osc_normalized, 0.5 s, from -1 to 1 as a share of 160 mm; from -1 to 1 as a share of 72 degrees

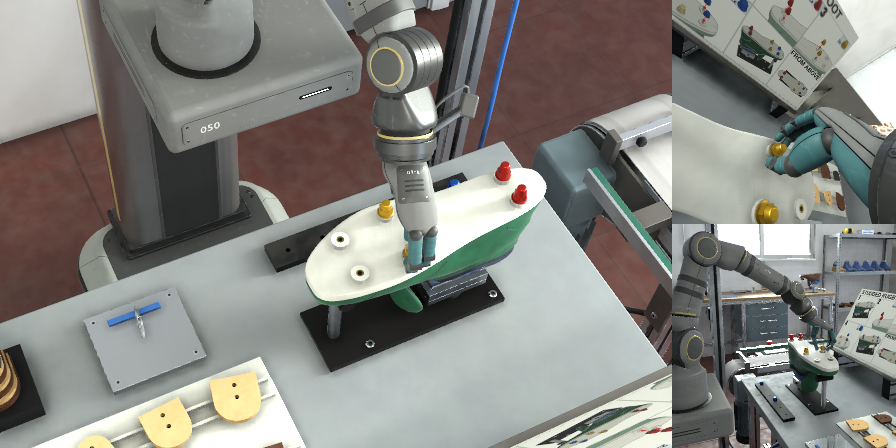R 527 62 196, -1 0 -100, 95 -32 -1, 23, tips 13 22 105, 20 57 105, 6 57 105. Base. Camera 1104 -370 1223, -51 29 -81, 44 90 5

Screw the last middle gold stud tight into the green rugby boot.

[-0.005, -0.001, -0.001, 0.001, -0.002, 0.569, 0.45, 0.000, 0.000, 0.000, 0.000, 0.000, 0.000, 0.000, 0.000, 0.000, 0.000, 0.000, 0.000]
